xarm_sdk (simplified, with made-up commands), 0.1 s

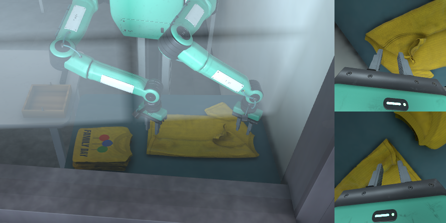R 513 95 118, 3 0 -100, -41 -91 -1, 36. L 447 476 117, 3 0 -100, -40 -92 -1, 37. Base. Camera 1554 274 1230, -72 -8 -69, -14 99 3
right.set_servo_cartesian([513.0, 94.9, 118.1, -179.5, -1.5, -24.0])
right.set_gripper_position(275)
left.set_servo_cartesian([446.9, 475.9, 117.3, -179.3, -1.5, -23.4])
left.set_gripper_position(283)
base.move(0.0, 0.0, 0.0)

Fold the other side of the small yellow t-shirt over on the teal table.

right.set_servo_cartesian([519.5, 94.5, 114.0, -179.8, -0.6, -32.9])
left.set_servo_cartesian([455.0, 481.9, 113.9, -179.4, -0.8, -32.0])
left.set_gripper_position(260)
